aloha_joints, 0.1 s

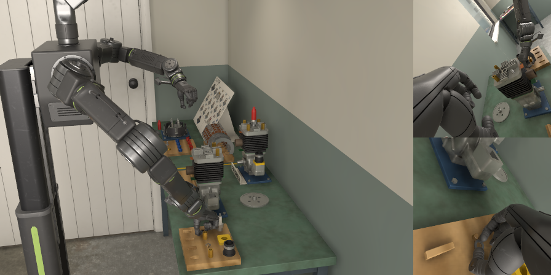R joints 59 52 -116 94 -1 -18 79, 431 -213 17, 0 0 -100, 82 57 0, 4, tips 14 26 90, 16 49 91, 6 37 61, -8 34 54, -18 33 49. L joints 79 80 -94 114 130 -37 -61, 447 227 313, 12 -29 -95, -35 88 -31, 18, tips 14 -18 90, 14 -60 91, 5 -36 62, -8 -34 55, -18 -32 50. Torso joints 856. Base. Camera 230 -1392 776, 17 93 -34, 98 -18 -2
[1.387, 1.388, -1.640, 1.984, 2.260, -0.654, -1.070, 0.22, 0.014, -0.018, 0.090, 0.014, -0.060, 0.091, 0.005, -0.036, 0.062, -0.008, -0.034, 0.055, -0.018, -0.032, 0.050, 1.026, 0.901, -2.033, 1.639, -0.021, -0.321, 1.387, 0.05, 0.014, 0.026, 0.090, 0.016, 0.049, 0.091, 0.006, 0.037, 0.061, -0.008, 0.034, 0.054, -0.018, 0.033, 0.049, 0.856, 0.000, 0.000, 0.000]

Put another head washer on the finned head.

[1.387, 1.389, -1.640, 1.985, 2.261, -0.654, -1.070, 0.23, 0.014, -0.018, 0.090, 0.014, -0.060, 0.091, 0.005, -0.037, 0.062, -0.008, -0.034, 0.055, -0.017, -0.033, 0.050, 1.046, 0.911, -2.045, 1.662, -0.007, -0.330, 1.379, 0.00, 0.014, 0.031, 0.088, 0.016, 0.046, 0.090, 0.006, 0.037, 0.058, -0.008, 0.034, 0.053, -0.017, 0.033, 0.048, 0.856, 0.000, 0.000, 0.000]
